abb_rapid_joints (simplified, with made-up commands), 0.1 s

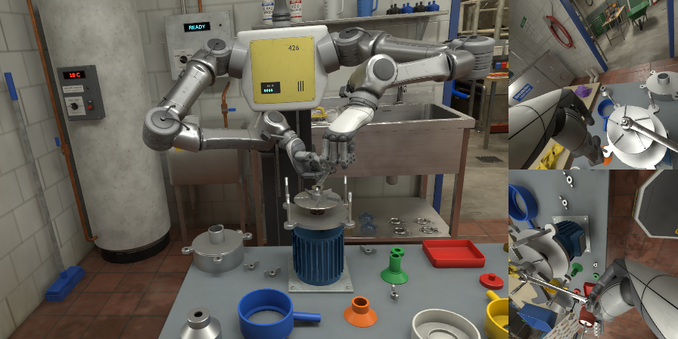R joints 58 31 -102 129 -9 -61 -96, 440 127 245, 58 81 2, -3 5 -100, 0, tips 18 45 133, 18 57 135, 7 49 68, -11 47 60. L joints 64 62 -68 120 62 -53 34, 623 136 306, 0 0 -100, -71 71 0, 11, tips 17 -32 123, 18 -70 124, 7 -47 80, -11 -43 72. Torso joints 819. Base. Camera 1456 42 602, -94 -12 -32, -10 99 -7
T_ROB_R: MoveAbsJ [57.8,31.2,-102.2,129.4,-9.2,-60.6,-95.7], v10, fine, tool0;
T_ROB_R: g_MoveTo 0.0;
T_ROB_R: Set_thumb [17.7,45.0,133.4];
T_ROB_R: Set_index [18.5,57.3,134.5];
T_ROB_R: Set_middle [7.3,49.2,67.7];
T_ROB_R: Set_ring [-10.8,47.0,59.7];
T_ROB_L: MoveAbsJ [64.1,61.7,-67.7,120.5,61.6,-53.2,33.7], v10, fine, tool0;
T_ROB_L: g_MoveTo 10.7;
T_ROB_L: Set_thumb [16.5,-31.6,122.5];
T_ROB_L: Set_index [18.1,-70.3,124.0];
T_ROB_L: Set_middle [6.5,-46.7,80.0];
T_ROB_L: Set_ring [-10.8,-43.1,71.8];
Set_torso [819.0];
Set_base [0.0,0.0,0.0];

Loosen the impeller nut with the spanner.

T_ROB_R: MoveAbsJ [59.0,31.3,-102.2,129.5,-7.2,-60.7,-95.8], v50, fine, tool0;
T_ROB_R: Set_thumb [20.7,67.0,123.4];
T_ROB_R: Set_index [21.5,37.3,124.5];
T_ROB_R: Set_ring [-10.8,47.0,59.3];
T_ROB_L: MoveAbsJ [64.1,61.7,-67.7,120.4,61.7,-53.1,33.5], v10, fine, tool0;
T_ROB_L: g_MoveTo 10.9;
T_ROB_L: Set_thumb [16.4,-31.8,122.5];
T_ROB_L: Set_index [18.0,-70.6,123.9];
T_ROB_L: Set_middle [6.5,-46.8,80.3];
T_ROB_L: Set_ring [-10.8,-43.0,71.8];
Set_base [-0.2,0.1,0.0];
